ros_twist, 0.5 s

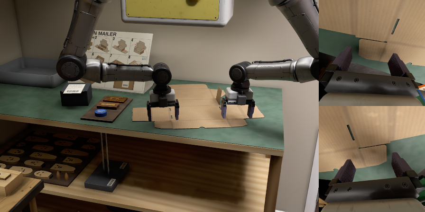R 281 -171 879, -1 4 -100, 33 -94 -4, 94. L 182 103 879, 1 -3 -100, 34 -94 4, 94. Base. Camera -1067 -268 1468, 88 27 -39, 29 -96 -1

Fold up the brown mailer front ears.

right_twist: {linear: {x: -0.004, y: 0.003, z: -0.042}, angular: {x: 0.00, y: 0.00, z: 0.00}}
right_gripper: {position: 0.094}
left_twist: {linear: {x: 0.003, y: -0.007, z: -0.043}, angular: {x: 0.00, y: 0.00, z: 0.00}}
left_gripper: {position: 0.094}
cmd_vel: {linear: {x: 0.000, y: 0.000}, angular: {z: 0.000}}
